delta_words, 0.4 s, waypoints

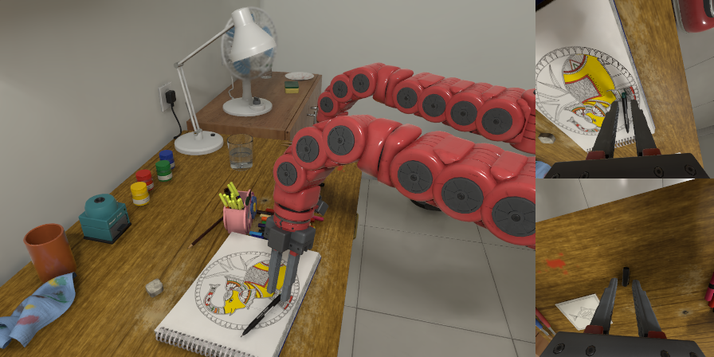R 132 551 954, -14 99 9, -55 0 -84, 26. L 12 537 512, -16 97 -20, 79 0 -62, 21. Camera 578, -1 50 86, 100 2 0

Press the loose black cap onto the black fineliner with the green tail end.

R left 1 down 15 away 1 tipaway 0 L down 14 tipaway 0
